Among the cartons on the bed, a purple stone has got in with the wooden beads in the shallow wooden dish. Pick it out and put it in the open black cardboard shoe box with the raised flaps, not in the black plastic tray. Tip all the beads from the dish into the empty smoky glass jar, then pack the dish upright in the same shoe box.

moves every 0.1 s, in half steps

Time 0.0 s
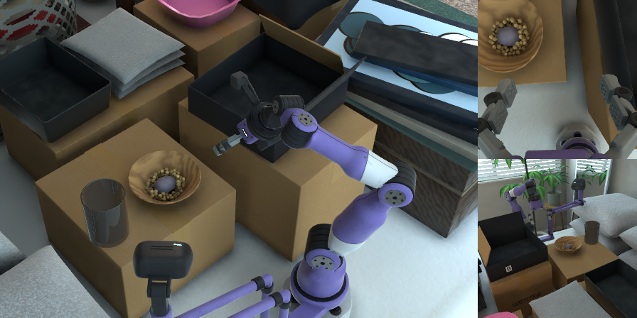C546 R501757514458581541575505566082

R500500500500500500480
R492502501504498499500
R481506505508494497500
R463514510513486494500
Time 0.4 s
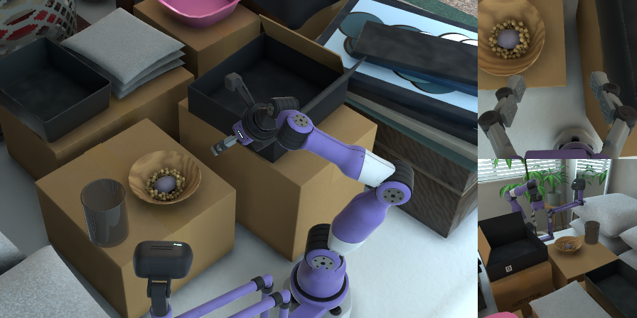C546 R498758515458580543572500569062

R444520515521478492500
R434524515523474494500
R431526512522470496500
R436526507518466497500
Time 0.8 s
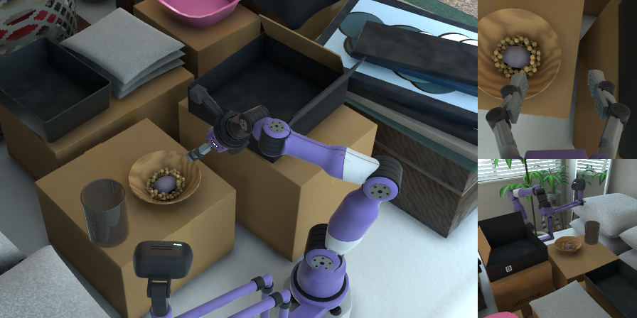C546 R484764519453575547556485581062

R445526501512464500500
R453526496507462505500
R460528488501462506500
R467528485497462509500
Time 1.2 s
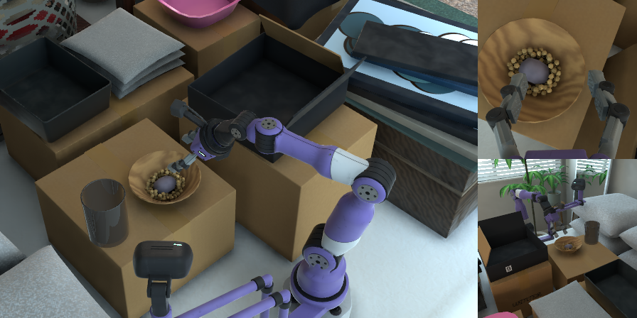C546 R473770517440572535532482593062

R475526482492464512500
R483520483489472510500
R490512488491480508500
R495506493495488505500
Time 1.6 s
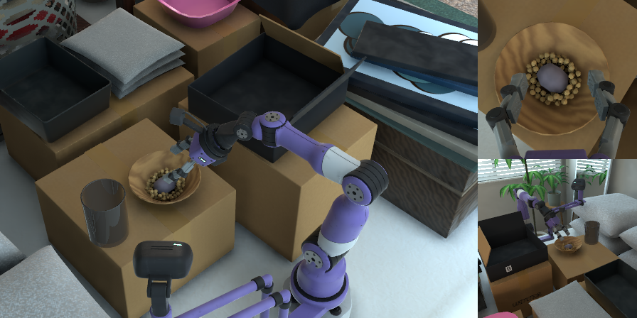C546 R470774514431570518515489598062

hold
hold
R500502500500500500493
R498510500
R496518499
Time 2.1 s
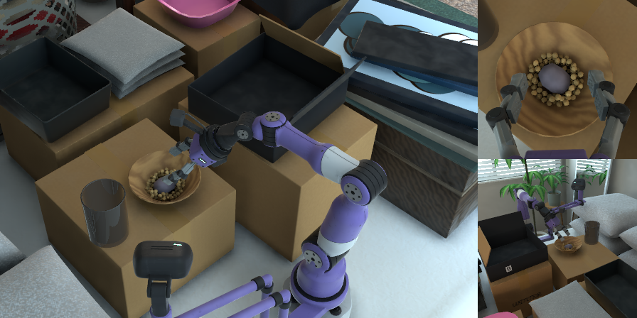C546 R470775514430569517514490599062

R494532499
R492542499
R492540499
R492532499
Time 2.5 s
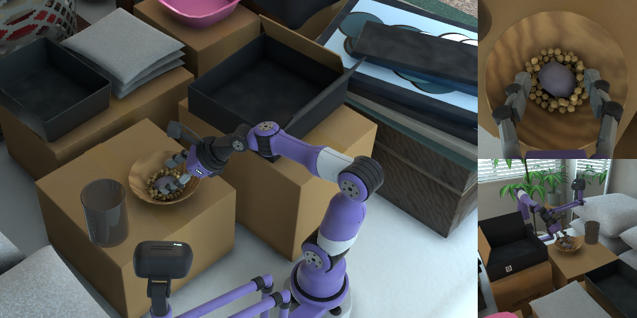C546 R468783514430569517514490599055

R492524501
R492518501
R494512501
R496508501
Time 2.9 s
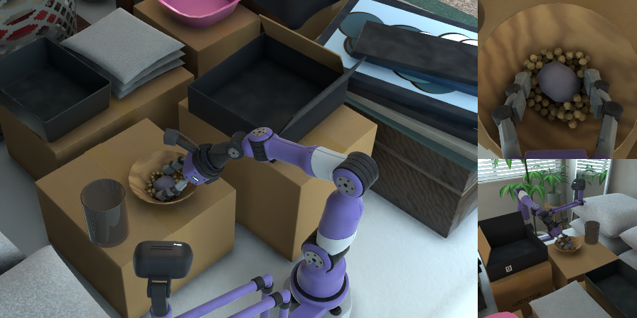C546 R466787514430569517514490599055

hold
hold
R500502500500500500474
hold
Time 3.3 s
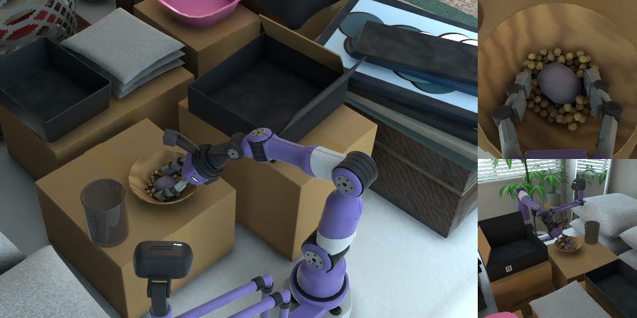C546 R466788514430569517514490599055

hold
R500500500
hold
hold
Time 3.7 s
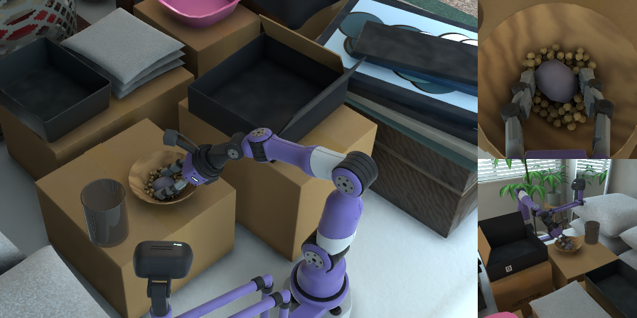C546 R466788514430569517514490599044

hold
hold
R500494500
R502486500
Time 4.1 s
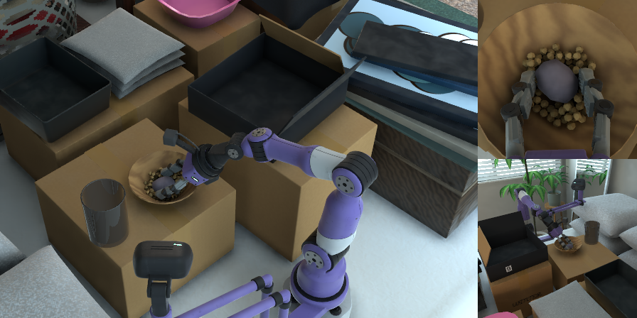C546 R466787514430569517514490599044

R502474500
R504464499
R504458499
R504462499
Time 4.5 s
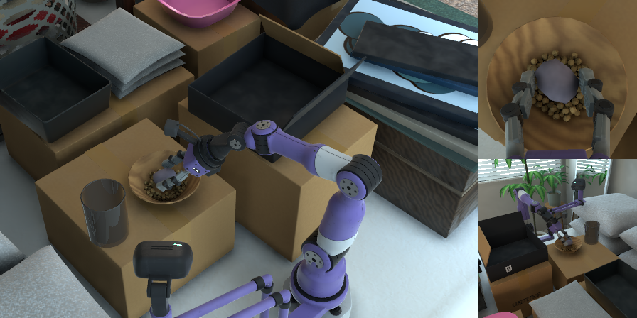C546 R467780514430569517514490599044

R502472500
R502480500
hold
R500498500
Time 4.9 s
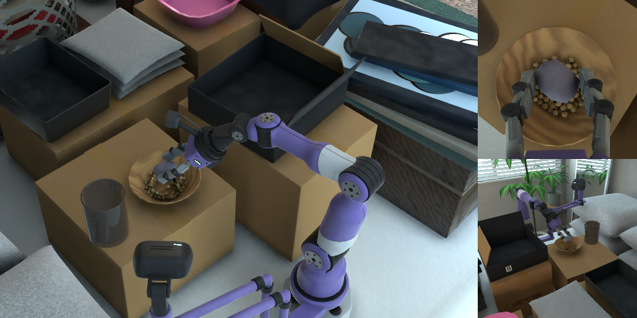C546 R467775514430569517514490598044

hold
hold
hold
hold
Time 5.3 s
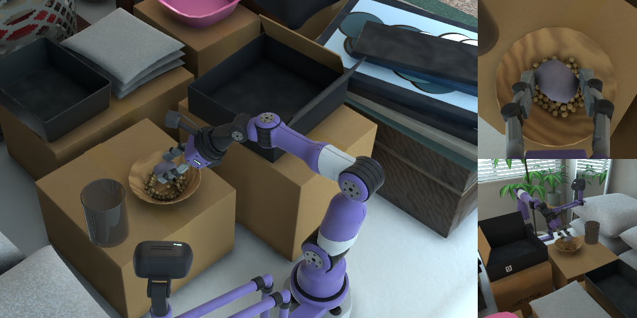C546 R467775514430569517514490599044

hold
hold
hold
hold
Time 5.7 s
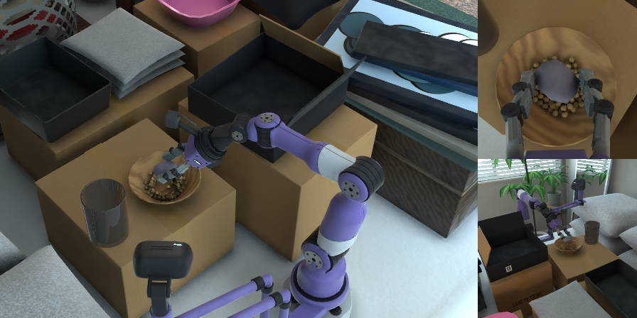C546 R467775514430569517514490599044

hold
hold
hold
hold
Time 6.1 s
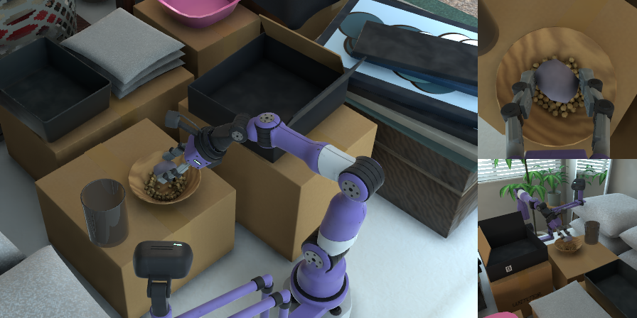C546 R467775514430569517514490599044

hold
R505486507502504498500
R511468516504508497500
R519444529508512497500
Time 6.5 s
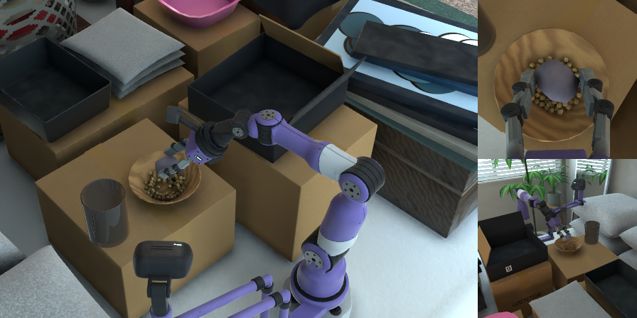C546 R469772516431570520517489598044

R527426540512518496500
R535418549513524494500
R538420561513528494500
R542432572511532494500
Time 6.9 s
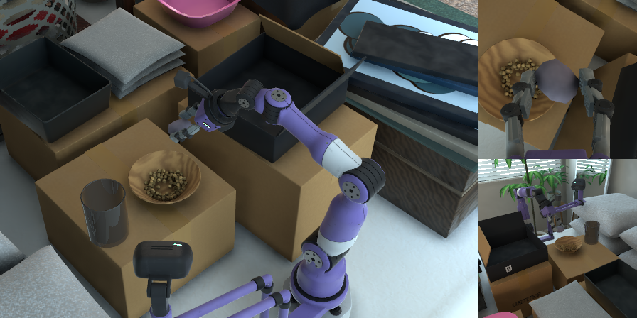C546 R476755526439570537532479592044

R546444582511536492500
R551458589511540492500
R556474592511546492500
R562494591507550493500
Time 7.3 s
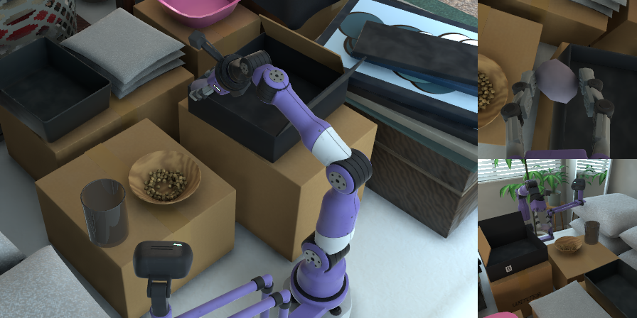C546 R487745545457570557556471578044

R565510586503550495500
R561526577500550498500
R553542564496546499500
R533556553496534501500
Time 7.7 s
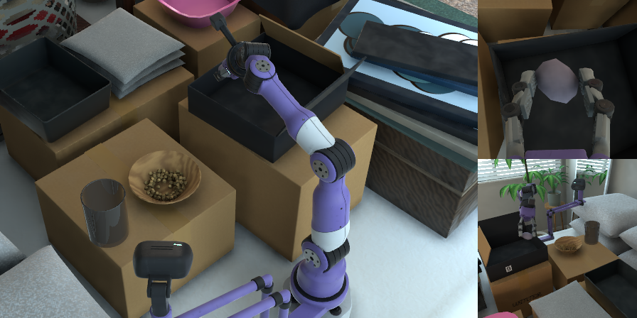C546 R500750562481572567580471553044

R513568544498520500500
R498574537500510500500
R491574530
R491562522
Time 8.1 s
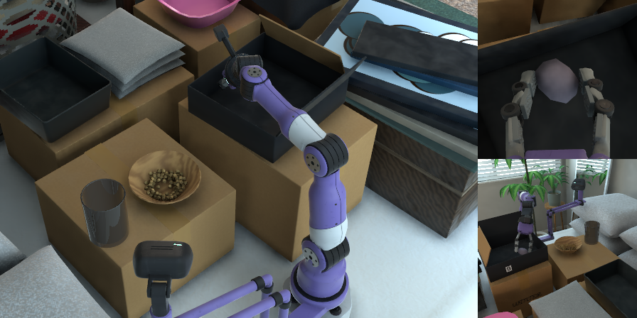C546 R501766571488572568585472545044

R492548513
R497530507
R498514500
R500506498
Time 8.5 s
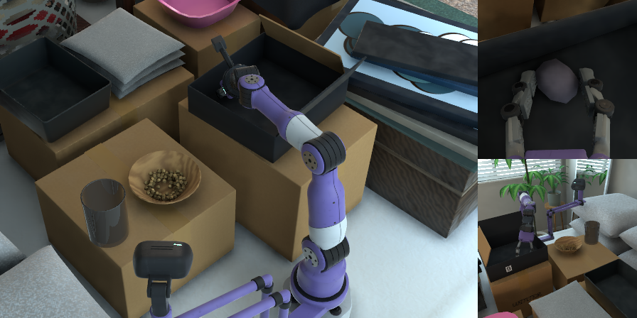C546 R500773572487572568585472545044

hold
hold
R500500502500500500512
hold
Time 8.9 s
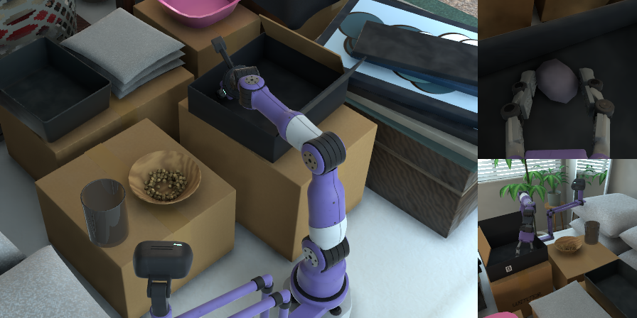C546 R500773572487572568585472545044

R500500500
hold
hold
hold
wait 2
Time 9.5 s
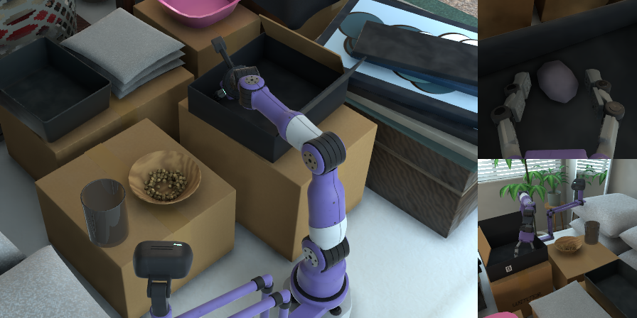C546 R500773572487572568585472545056

R501484496500500500478
R502466488500498498500
R502444475501492496500
R504426463505486493500
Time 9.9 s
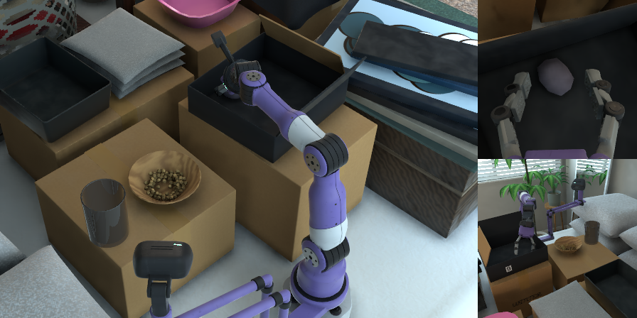C546 R500766569487572568583470548055

R504418449506478489500
R502418441508470485500
R501426435509466480500
R499438431511462478500
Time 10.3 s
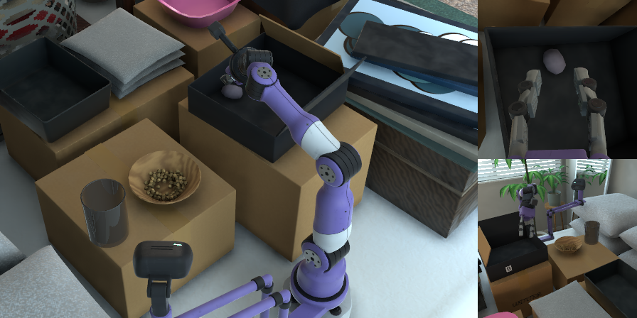C546 R501748556480569569567458561034

R495456432511460478500
R491476433510458476500
R485496434512456476500
R481514436512456476500
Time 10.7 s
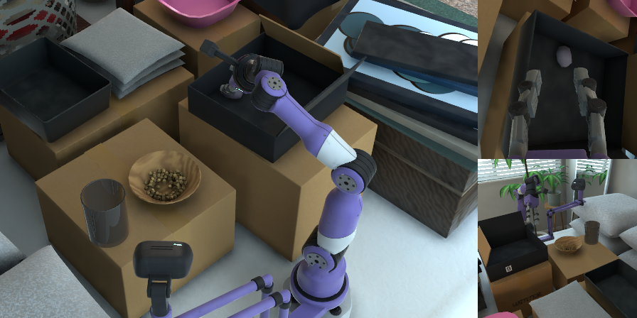C546 R499742541470567568536443573034

R480526440510458476500
R480532440510458476500
R478540441510456476500
R476546443510456476500
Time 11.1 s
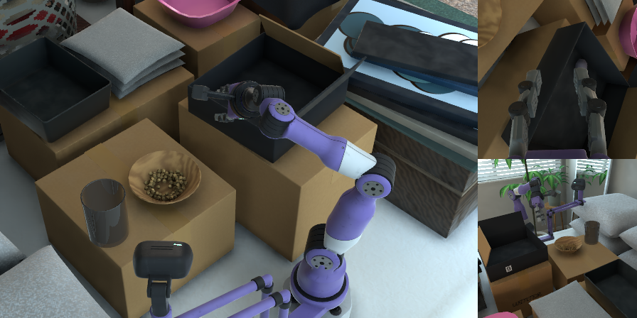C546 R494748528461567563501432574034

R476552443510456476500
R476556443510456476500
R474560443510456476500
R475564445510456476500
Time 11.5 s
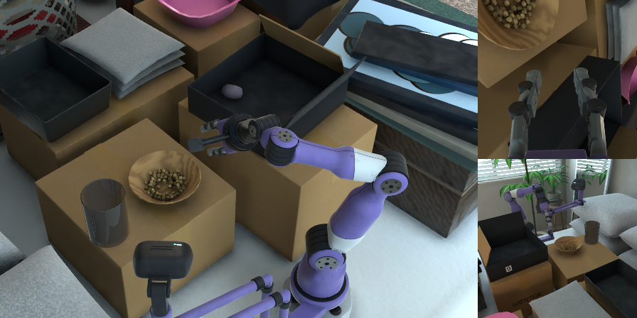C546 R489761516454570555465429561034

R477564447510456476500
R478560451509460478500
R482546463507470483500
R490530475504480489500
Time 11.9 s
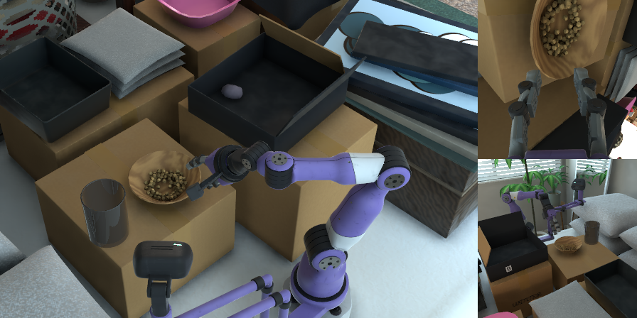C546 R484773506451573547439433542034

R494516489501490496500
hold
hold
hold
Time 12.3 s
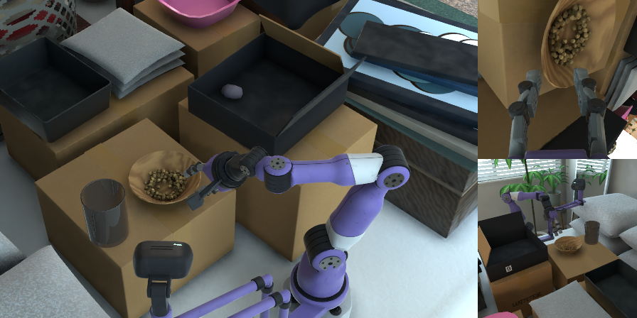C546 R483775504450574545436433539034

R500508500
R498516500
R496526503
R492534503
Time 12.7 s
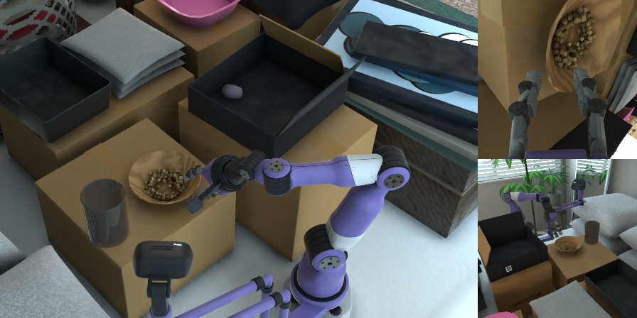C546 R483778504450574545436433539034

R491532506
R491526506
R493518505
R495508505
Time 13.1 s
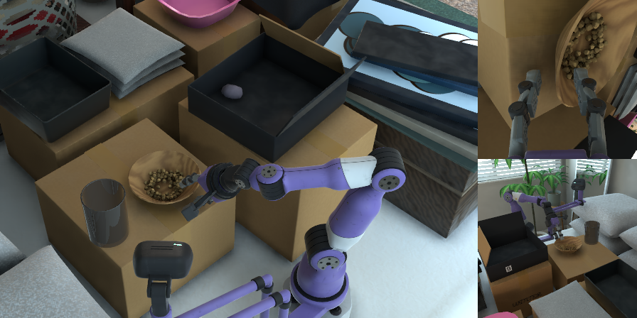C546 R481785506450574545436434539034

R496502503
R498500500
hold
R500500500500500500466
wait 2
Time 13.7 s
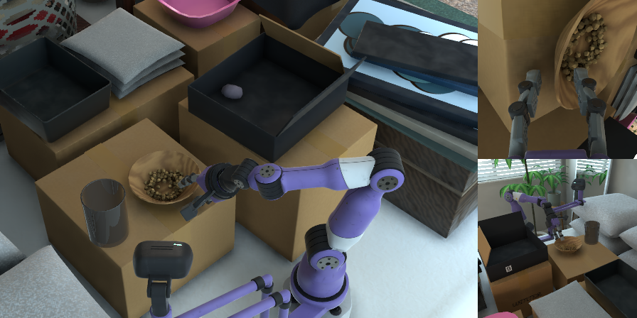C546 R480785506450574545436434539034

hold
hold
hold
hold
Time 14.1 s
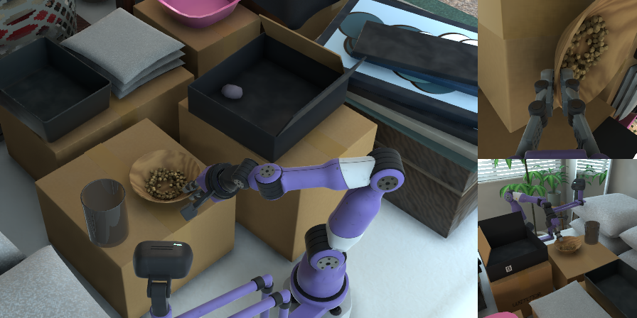C546 R480785506450574545436434539005

hold
hold
hold
R500490500
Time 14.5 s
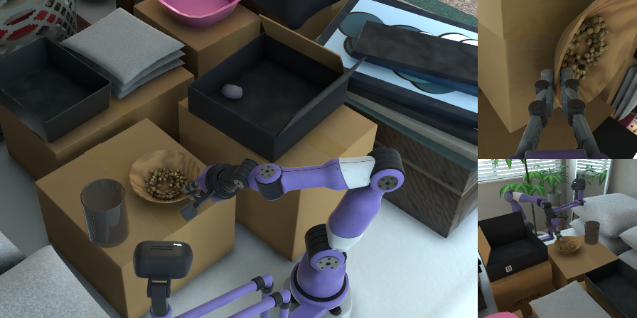C546 R480785506450574545436434539005

R502474500
R503446504
R503422504500498500500
R497414494498494500500
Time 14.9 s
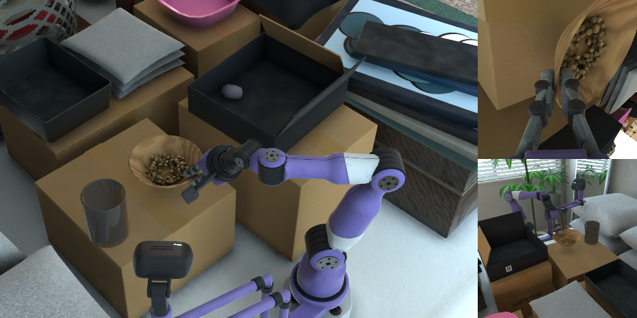C546 R481771506450575543435435539005

R486414478494490503500
R472420454491482506500
R459430436489474506500
R451438423487470506500
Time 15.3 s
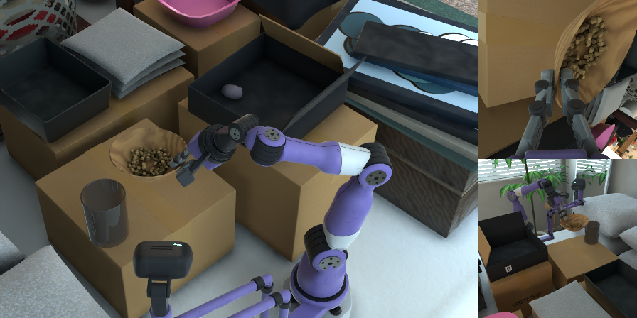C546 R474755495443577529431436534005

R449446415485468507500
R447458412483466507500
R446472410483466507500
R452494417485468507500
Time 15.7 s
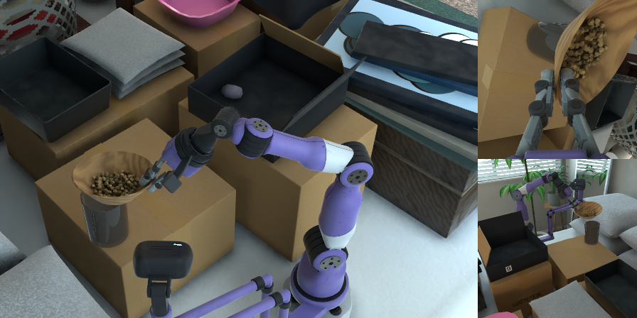C546 R462747476436577505426437524005

R459514426485472507500
R472524440487478504500
R481524459490484504500
R488518478494490503500
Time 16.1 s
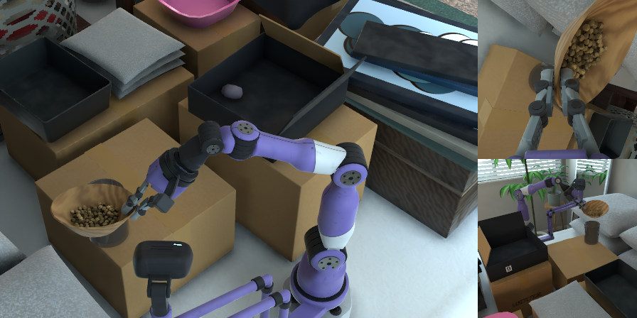C546 R456752465435575490425437518005

hold
hold
hold
hold
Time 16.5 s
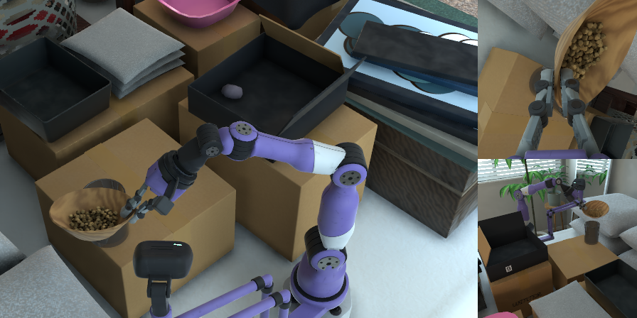C546 R456753465435575489425437518005

hold
hold
R490490502472512505500
R482484503444524507500
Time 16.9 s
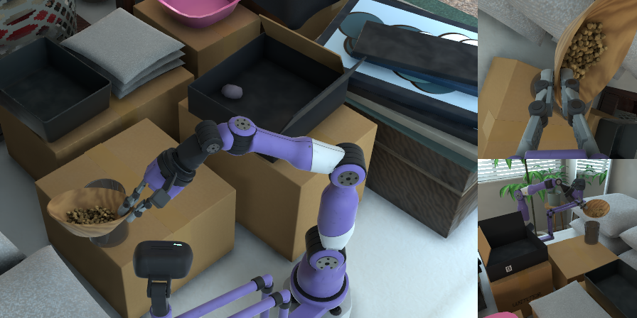C546 R454752465432571482427439532005

R485482505433528509500
R486482514422530517500
R488484522416532522500
R492488515445522513500
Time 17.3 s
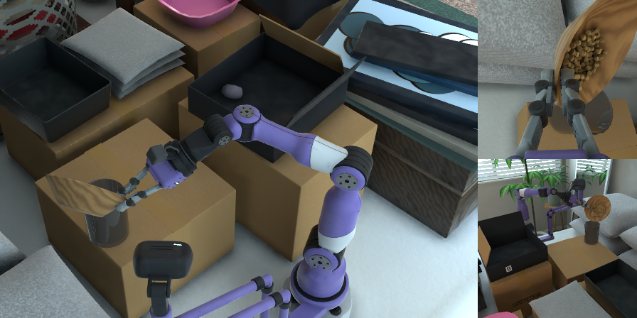C546 R452748468419546464446463575005

R497494505483508505500
hold
R500500500
hold
